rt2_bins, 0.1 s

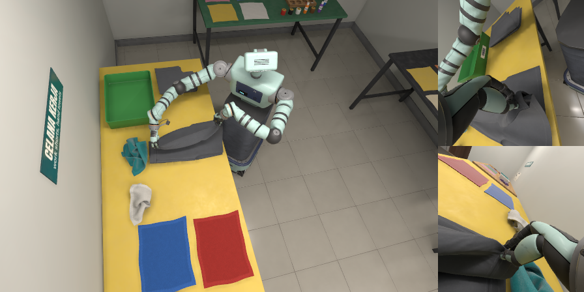R 710 -326 91, 14 19 -97, 93 32 19, 1, tips 14 27 105, 18 42 105, 3 39 105. L 389 -64 153, 16 20 -97, 11 97 22, 0, tips 13 -38 104, 18 -50 105, 5 -48 105. Base. Camera 1275 293 1532, -47 -18 -87, -49 87 9

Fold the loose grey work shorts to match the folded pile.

0 128 126 127 132 125 122 255 128 128 128 128 128 128 128 128 128 125 123 122 133 122 126 255 128 128 128 128 128 128 128 128 128 128 128 128
